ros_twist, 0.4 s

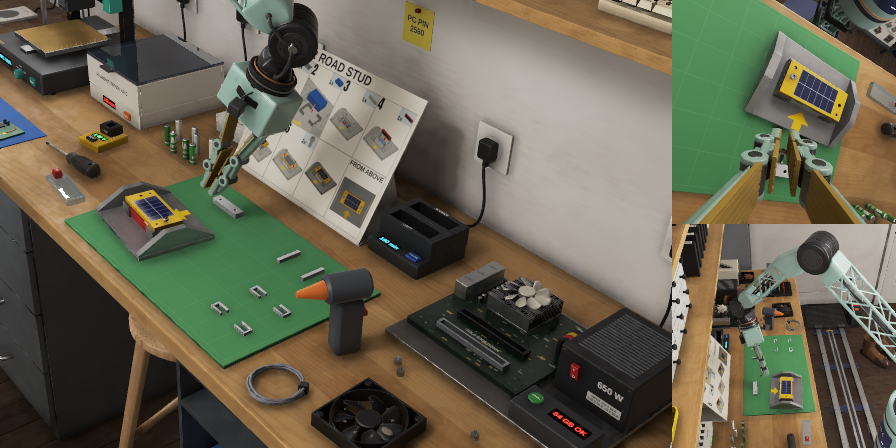R 655 -308 104, -25 34 -91, -14 91 38, 9. Base. Camera -216 -1616 977, 57 63 -52, 76 -65 5

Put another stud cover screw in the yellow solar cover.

twist: {linear: {x: -0.075, y: 0.091, z: 0.016}, angular: {x: 0.23, y: 0.81, z: -0.85}}
gripper: {position: 0.000}
cmd_vel: {linear: {x: 0.000, y: 0.000}, angular: {z: 0.000}}
